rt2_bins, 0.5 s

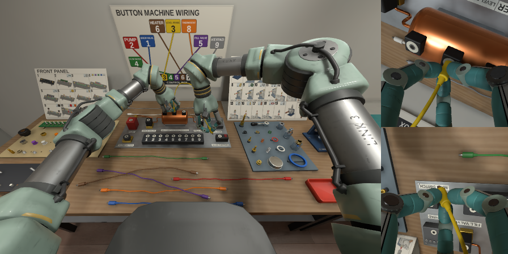R 514 -80 164, -15 -24 -96, 52 81 -29, 8, tips 0 -12 144, 10 7 145, -10 7 145. L 721 93 120, 31 -30 -90, -64 64 -43, 7, tips 0 12 143, 9 -7 144, -10 -7 145. Base. Head 0 42. Camera 107 1 547, 74 0 -68, 0 -100 0

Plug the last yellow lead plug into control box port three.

0 128 128 128 128 128 128 255 128 128 128 128 128 128 128 128 128 128 128 138 128 128 128 243 128 130 130 129 127 129 126 127 130 128 128 128 128 128
